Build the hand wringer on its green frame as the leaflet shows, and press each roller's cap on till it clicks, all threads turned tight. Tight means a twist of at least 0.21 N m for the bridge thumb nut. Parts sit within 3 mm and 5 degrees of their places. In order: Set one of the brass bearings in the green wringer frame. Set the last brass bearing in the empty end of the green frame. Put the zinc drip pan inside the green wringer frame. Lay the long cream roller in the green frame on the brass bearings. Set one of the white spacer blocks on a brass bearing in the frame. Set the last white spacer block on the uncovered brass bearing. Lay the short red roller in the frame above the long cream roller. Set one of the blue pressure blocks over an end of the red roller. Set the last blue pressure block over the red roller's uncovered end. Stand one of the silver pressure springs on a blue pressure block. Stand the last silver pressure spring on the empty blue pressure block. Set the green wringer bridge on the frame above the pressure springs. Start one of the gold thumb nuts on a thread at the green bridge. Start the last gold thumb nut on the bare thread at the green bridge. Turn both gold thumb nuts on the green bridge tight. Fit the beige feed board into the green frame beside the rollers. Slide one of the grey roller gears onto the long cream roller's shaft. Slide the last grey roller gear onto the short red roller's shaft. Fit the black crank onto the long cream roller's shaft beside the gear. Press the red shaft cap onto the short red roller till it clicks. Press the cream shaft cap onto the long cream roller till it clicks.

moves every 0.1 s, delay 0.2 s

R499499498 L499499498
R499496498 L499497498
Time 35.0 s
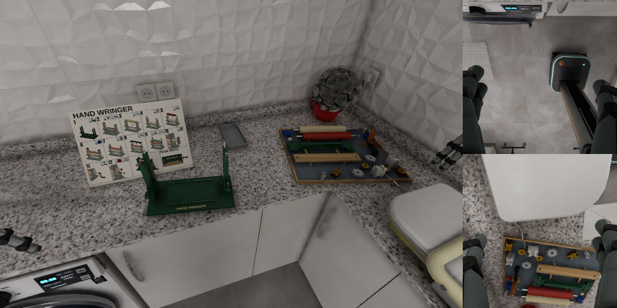C540 R657596364500600500403500475126t500425646i512574647m488574647e620529294 L391595297500600500597500525126t500575645i512426647m488426647e385497228 E486540

R499490498e499492501 L499491499e501491502
R499482499e499483501 L499483499e501483502
R499475498e499477501 L499476498e501476501
R499473498e499476501 L500474498e502476500
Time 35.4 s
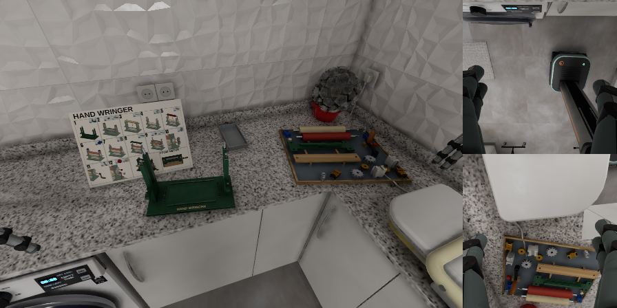C540 R657595364500600500403500475126t500425646i512574647m488574647e620529294 L390595298500600500597500525126t500575645i512426647m488426647e385497228 E486540

R499473498e499477501 L500474498e502476500
R499476498e499478501 L499477498e501477501
R499478498e499478501 L499479499e500478502
R499478499e499478501 L499478499e501478502
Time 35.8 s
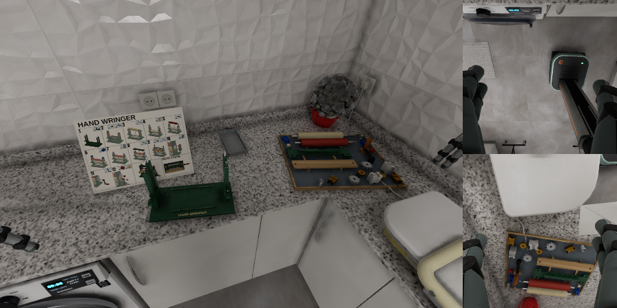C540 R657594365500600500403500475126t500425646i512574647m488574647e620529294 L390594297500600500597500525126t500575645i512426647m488426647e386497227 E486540

R499478499e499479501 L499478499e501478502
R500478498e499479501 L500479498e500479502
R500483497e500481501 L500485498e498481504
R499490498e500488501 L499492498e498488504
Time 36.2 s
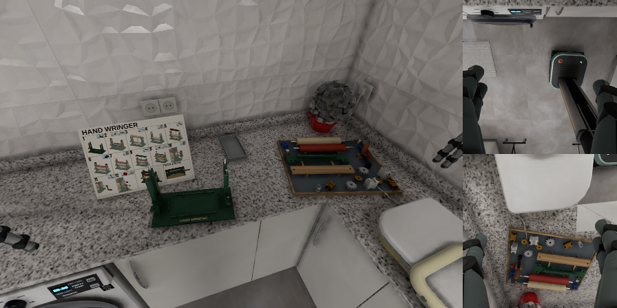C540 R658594364500600500403500475126t500425646i512574647m488574647e620530294 L391594297500600500597500525126t500575645i512426647m488426647e386498227 E486540

L499497498
hold
hold
R500498498
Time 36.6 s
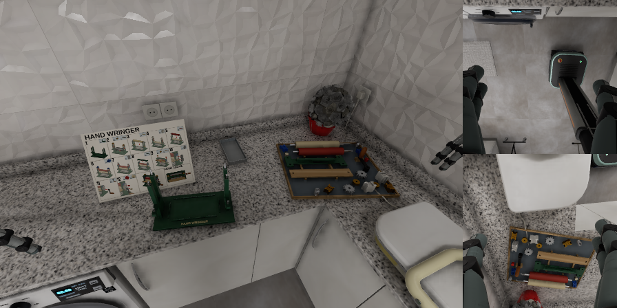C540 R657596365500600500403500475126t500425646i512574647m488574647e620529294 L391596297500600500597500525126t500575645i512426647m488426647e385498228 E486540

hold
R496504499502500502500 L503501499501498497500
R490512502503500504500 L508505500502495492500
R479525506506502509500 L517510503504490484500
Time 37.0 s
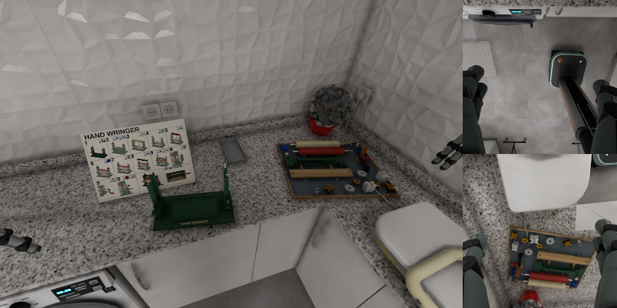C540 R656597365498600501403498475126t500425646i512574647m488574647e621530294 L392596298503600501596497527126t500575645i512426647m488426647e384498228 E486540

R469536510509503514500 L525514506505485477500
R459542512511505518500 L530514509505481472500
R455541512511507520500 L530510510504479470500
R451539512512510522500 L529505512503478469500
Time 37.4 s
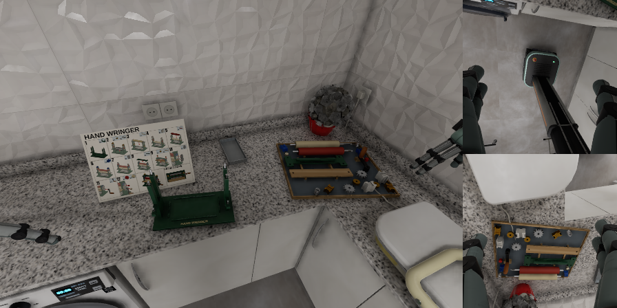C540 R643612370478597514404481479126t500425646i512574647m488574647e624535291 L403601302535593511581464546126t500575645i512426647m488426647e375509224 E486540

R448536512513513524500 L527502513503478469500
R445530513513517526500 L524498514502477468500
R443525514512521528500 L521495514500477467500
R448516515511523528500e509529484 L514492514499478469500
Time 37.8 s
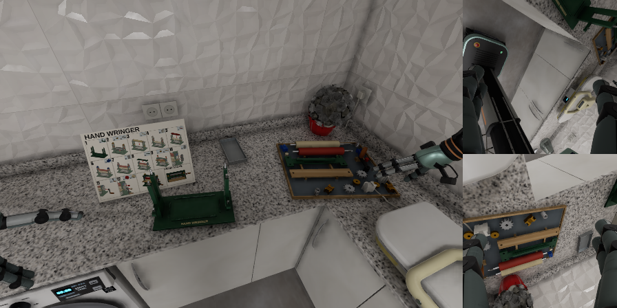C540 R623626376455583533411455490126t500425646i512574647m488574647e629546285 L414602307563573528545437563126t500575645i512426647m488426647e365529218 E486540

R455510515509525528500e509539478 L509491515498479470500
R461503516507527528500e507542477 L505490516497479470500e497542488
R466497518505529528500e503538481 L502490516496479469500e500534491
R473495519503531528500e500534484 L499490517495479468500e503547487
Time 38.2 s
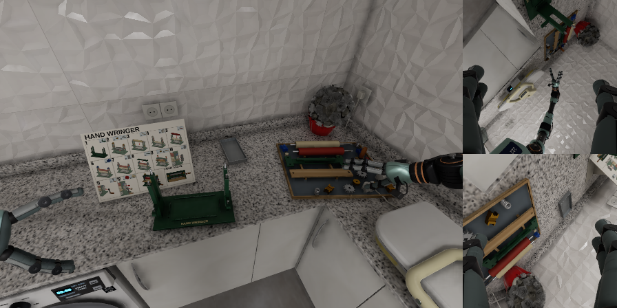C540 R604630384444557561435425510126t500425646i512574647m488574647e633560277 L419598315577543548494431572126t500575645i512426647m488426647e362550212 E486540

R481492519502532527500e498535486 L496490517494480468500e507558484
R487490518501530525500 L493491515494482470500
R493489515500526522500 L491493513494485473500
R498489514499524520500 L491495511494486475500
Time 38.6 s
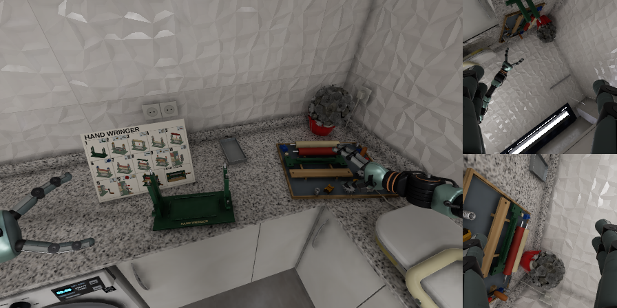C540 R595627393461534586482406529126t500425646i512574647m488574647e632574272 L417593324571510569441455567126t500575645i512426647m488426647e364570206 E486540

R501488515499524521500 L490495512493487474500
R504485519498528524500 L487497513492486470500
R506482522497532528500 L484498514492485468500
R507478521497533530500 L486499510493488475500
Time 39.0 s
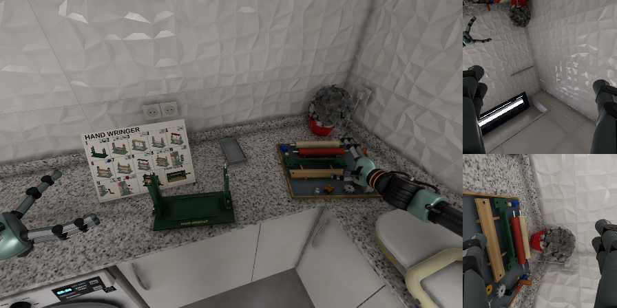C540 R596622400482528594519407531126t500425646i512574647m488574647e628588270 L412591329559494581420485558126t500575645i512426647m488426647e370586204 E486540

R507475520498534531500 L490499506495493483500
R505472519498533531500 L496499502498497492500
R501469516497533532500 L499499499
R494467512496531533500 L500499498
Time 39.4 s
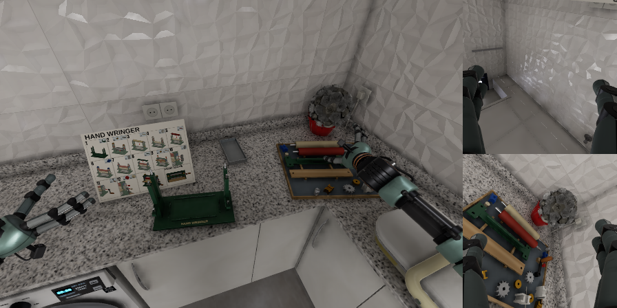C540 R599613409514531594568428514126t500425646i512574647m488574647e615603279 L408591333546487588413512548126t500575645i512426647m488426647e374594203 E486540

R489469508497527530500
R488475504497520523500
R491483500498512514500
R497491498499506506500
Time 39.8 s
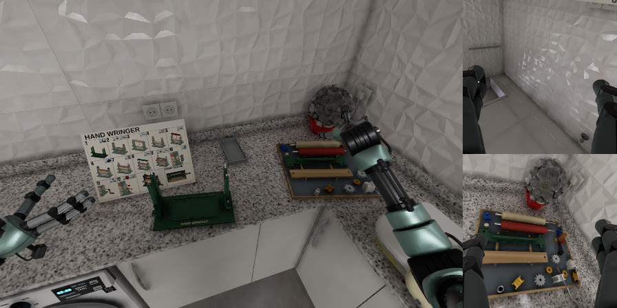C540 R596600413532547582592465484126t500425646i512574647m488574647e598608295 L408591333546486588413512548126t500575645i512426647m488426647e375594202 E486540

R501497498
R502500499500500500500
hold
hold
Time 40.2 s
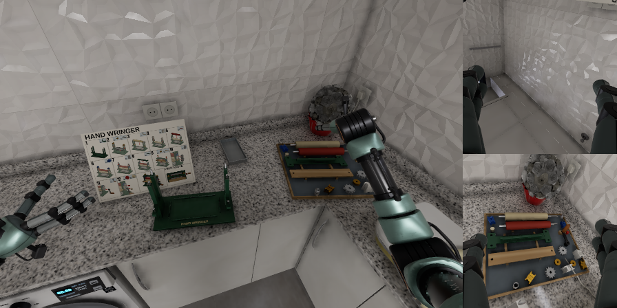C540 R595599413533549581593468481126t500425646i512574647m488574647e595608298 L408591333546486588413512548126t500575645i512426647m488426647e374594202 E486540

hold
hold
R501498497
hold
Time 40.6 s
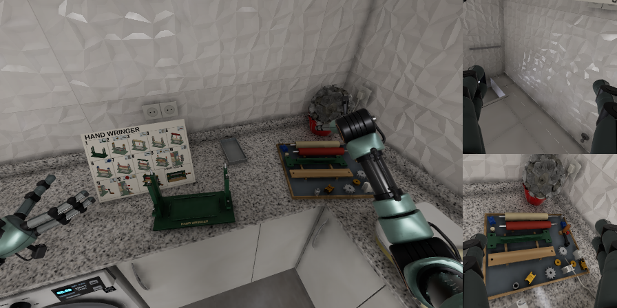C540 R595599413533549581593468481126t500425646i512574647m488574647e595608298 L408591333546486588413512548126t500575645i512426647m488426647e375594202 E486540

hold
R501499499
hold
hold
L498497501498498494500
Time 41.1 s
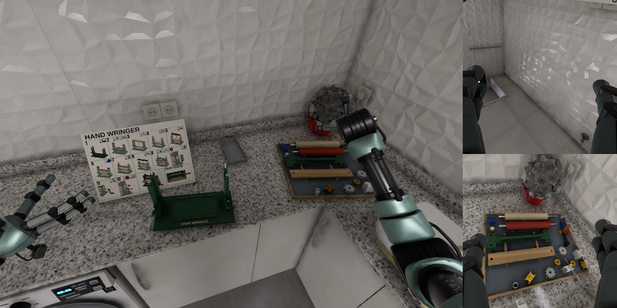C540 R595599413533549581593468481126t500425646i512574647m488574647e596608298 L408591333546486588413512548126t500575645i512426647m488426647e374594202 E486540

L495496505496495486500
L491494509494492475500
L487493513492490465500
L485494514491489458500
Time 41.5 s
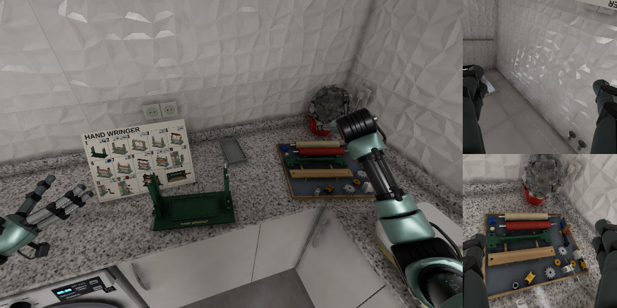C540 R595599413533549581593468481126t500425646i512574647m488574647e596608298 L405590336535482592416537539126t500575645i512426647m488426647e378599203 E486540

L485495513492490457500
L486496512493491456500
L486497512494492454500
L488500511495493454500
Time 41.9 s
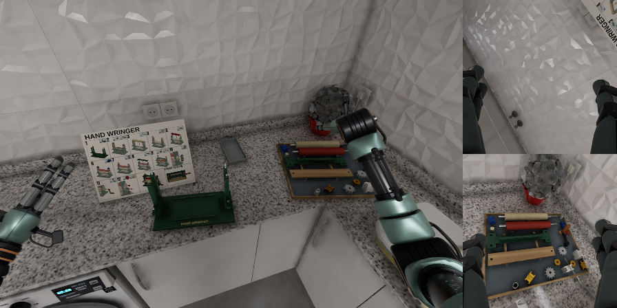C540 R595599413533549581593468481126t500425646i512574647m488574647e596608298 L399588342511479597445580524126t500575645i512426647m488426647e388612207 E486540

L489501509496493454500
L490502509497493452500
L491503509498493453500
L493504510498493453500
